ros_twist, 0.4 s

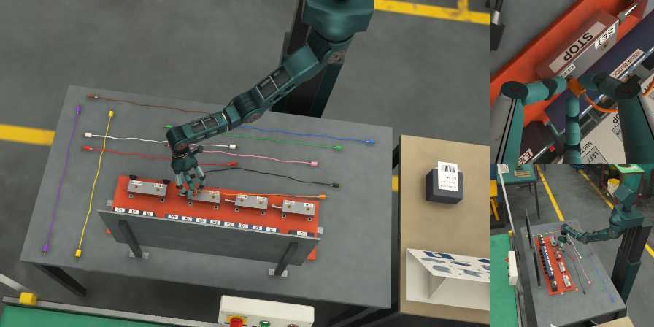R 467 -381 68, 60 37 -71, 61 36 71, 23, tips 0 -17 151, 18 11 153, -19 11 153. Base. Camera 1121 -226 1927, -39 1 -92, -12 99 6

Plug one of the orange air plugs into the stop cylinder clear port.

twist: {linear: {x: 0.013, y: 0.009, z: 0.008}, angular: {x: -0.26, y: 0.40, z: -0.01}}
gripper: {position: 0.030}
thumb: {thumb_x: 0.000, thumb_y: -0.006, thumb_z: 0.002}
index: {index_x: 0.000, index_y: 0.000, index_z: 0.000}
middle: {middle_x: 0.000, middle_y: 0.000, middle_z: 0.000}
cmd_vel: {linear: {x: 0.000, y: 0.000}, angular: {z: 0.000}}
